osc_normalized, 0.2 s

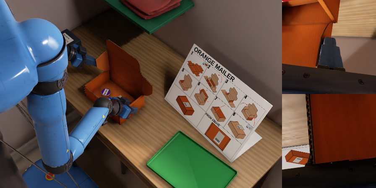R 463 -112 40, 70 2 -72, -3 100 0, 14. L 458 129 151, 69 -33 -64, 44 90 0, 0. Base. Camera -181 -870 1381, 42 46 -78, 74 -68 0

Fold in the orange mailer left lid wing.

[0.000, -0.006, 0.001, 0.000, 0.000, -0.003, 0.76, -0.002, -0.154, -0.002, -0.005, 0.012, 0.129, 0.94, 0.000, 0.000, 0.000]
